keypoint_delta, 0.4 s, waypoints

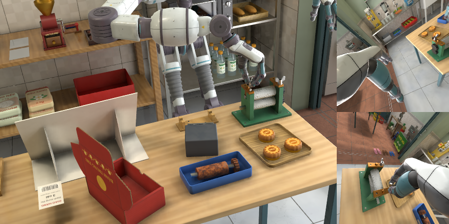R 258 769 1482, -1 100 0, 92 1 -39, 5, tips 22 45 153, 30 69 154, 6 70 155. L 611 660 1762, 0 100 0, -32 0 95, 119, tips 21 14 152, 30 -130 154, 6 -130 154. Base. Camera 959, -4 51 86, 100 9 0

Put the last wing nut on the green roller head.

R501503500504500499496500502t500507498i499497499m501496498 L500500500 B500500500
